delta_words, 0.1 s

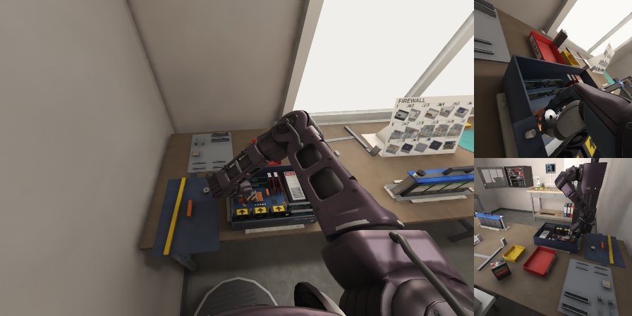R 14 597 339, 0 100 0, 77 0 64, 19, tips 13 23 104, 20 54 105, 5 55 105, -9 34 54, -18 33 49. Base. Head -12 48. Camera 658, 0 74 67, 100 0 0

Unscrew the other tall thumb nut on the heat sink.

R right 0 ccw 13 close 16t501514495i499493498m500494498r500500498l501500498 B500500500
